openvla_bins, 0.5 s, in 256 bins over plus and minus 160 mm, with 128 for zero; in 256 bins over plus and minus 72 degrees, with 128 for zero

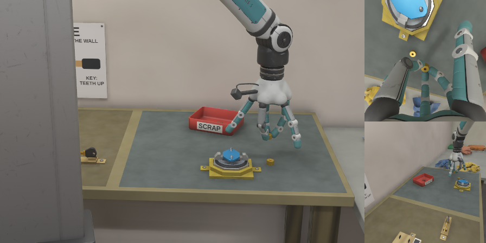R 221 30 1558, 0 93 36, 52 -30 80, 14, tips 0 -15 147, 97 -31 142, 8 12 146, -9 12 147, -90 -29 144. Camera 647, 1 -94 -35

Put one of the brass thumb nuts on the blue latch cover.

99 126 112 128 40 95 0 128 128 128 128 128 128 128 128 128 128 128 128 128 128 128
